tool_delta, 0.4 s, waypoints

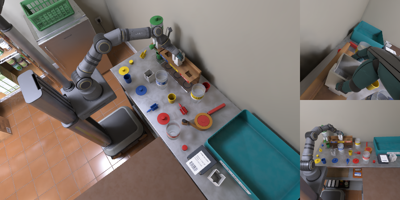R 83 860 744, 31 93 21, 57 -1 -82, 53, tips 13 7 105, 18 72 105, 3 73 105. Base. Camera 1082, -11 89 45, 99 12 0

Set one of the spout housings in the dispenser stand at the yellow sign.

R491500523500500500485t502521497i500487499m500491499 B500500500
